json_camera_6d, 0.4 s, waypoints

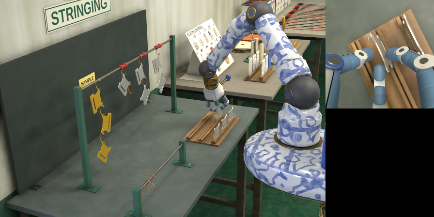R 247 -10 2042, 26 60 76, 16 75 -64, 20, tips 0 -18 147, 16 9 146, -16 9 146. Base. Camera 855, -4 -92 -38
{"arm": {"position": [0.247, -0.010, 2.042], "rotation": [0.953, -0.286, -0.100, 0.157, 0.749, -0.644], "gripper": 0.020, "thumb": [0.000, -0.018, 0.147], "index": [0.016, 0.009, 0.146], "middle": [-0.016, 0.009, 0.146]}, "base": [0.000, 0.000, 0.000]}

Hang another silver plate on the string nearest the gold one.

{"arm": {"position": [0.246, 0.014, 2.052], "rotation": [0.955, -0.277, -0.105, 0.148, 0.753, -0.641], "gripper": 0.013, "thumb": [0.000, -0.015, 0.146], "index": [0.013, 0.008, 0.145], "middle": [-0.013, 0.008, 0.145]}, "base": [0.000, 0.000, 0.000]}
